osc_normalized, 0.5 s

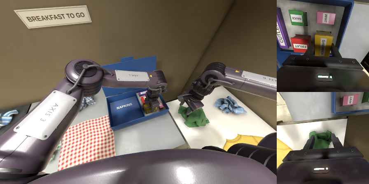R 364 -341 142, 0 0 -100, 99 17 0, 57. L 435 -143 84, 0 0 -100, -98 -19 0, 52. Base. Head -8 52. Camera 130 -14 669, 61 -8 -79, -14 -99 0

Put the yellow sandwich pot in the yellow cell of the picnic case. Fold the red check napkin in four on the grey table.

[0.000, 0.000, 0.000, 0.000, 0.000, 0.000, -0.04, -0.005, -0.001, -0.057, 0.000, 0.000, 0.000, 0.17, 0.000, 0.000, 0.000, 0.000, 0.000]
